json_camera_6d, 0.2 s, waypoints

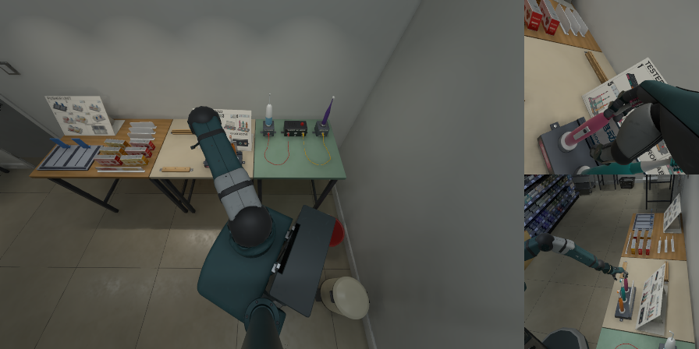R -358 -184 1114, -2 48 88, -47 -78 42, 48, tips 15 15 124, 24 74 125, 4 81 126. Base. Head -64 57. Camera 1055, 0 -54 -84
{"arm": {"position": [-0.358, -0.184, 1.114], "rotation": [-0.885, 0.400, -0.238, -0.465, -0.779, 0.420], "gripper": 0.048, "thumb": [0.015, 0.015, 0.124], "index": [0.024, 0.074, 0.125], "middle": [0.004, 0.081, 0.126]}, "base": [0.000, 0.000, 0.000], "head": [-1.114, 1.002]}

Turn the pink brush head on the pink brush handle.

{"arm": {"position": [-0.363, -0.183, 1.124], "rotation": [-0.885, 0.400, -0.237, -0.464, -0.798, 0.386], "gripper": 0.060, "thumb": [0.015, 0.016, 0.125], "index": [0.015, 0.113, 0.119], "middle": [0.012, 0.066, 0.122]}, "base": [0.000, 0.000, 0.000], "head": [-1.113, 1.002]}
